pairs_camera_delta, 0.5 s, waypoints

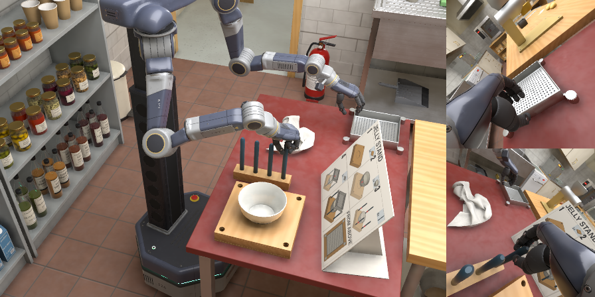R 205 5 1618, 11 73 67, 89 -38 27, 7, tips 16 37 124, 24 59 125, 6 59 125, -10 40 64, -21 39 57. L 500 -145 1920, 25 79 55, -92 1 40, 32, tips 15 -23 124, 21 -71 125, 5 -70 125, -12 -71 121, -28 -73 109. Base. Camera 1205, 0 -77 -64

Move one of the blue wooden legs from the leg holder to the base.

R: position x=-1 y=-59 z=-77 rotation rx=+0.0 ry=+0.8 rz=+0.6 grip=-7 thumb thumb_x=+1 thumb_y=+15 thumb_z=-5 index index_x=-2 index_y=-9 index_z=-3 middle middle_x=+0 middle_y=-7 middle_z=-3 ring ring_x=+0 ring_y=+0 ring_z=-5 little little_x=+1 little_y=+1 little_z=-3 | L: position x=+0 y=+0 z=+0 grip=-1 thumb thumb_x=+0 thumb_y=+0 thumb_z=+0 index index_x=+0 index_y=-1 index_z=+0 ring ring_x=+0 ring_y=+0 ring_z=+0 little little_x=+0 little_y=+1 little_z=+0
